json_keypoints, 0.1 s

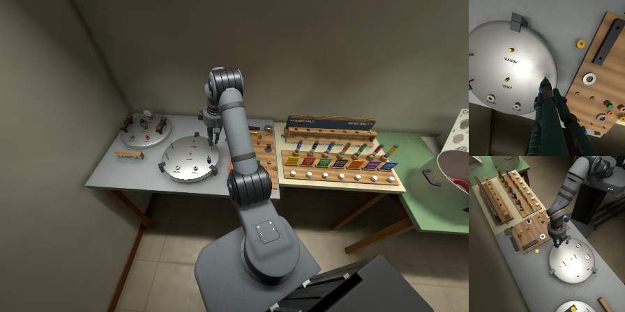R 654 -80 126, 7 11 -99, 47 -88 -7, 24. Base. Head -28 51. Camera 7 133 832, 55 -30 -78, -47 -88 0
{"arm": {"points": [645.9, -93.7, 245.4, 643.5, -60.8, 128.0, 664.1, -99.3, 124.9]}, "base": [0.0, 0.0, 0.000], "head": [-0.490, 0.893]}

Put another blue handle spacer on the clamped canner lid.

{"arm": {"points": [645.9, -93.7, 238.0, 645.7, -64.9, 120.2, 661.9, -95.2, 117.8]}}
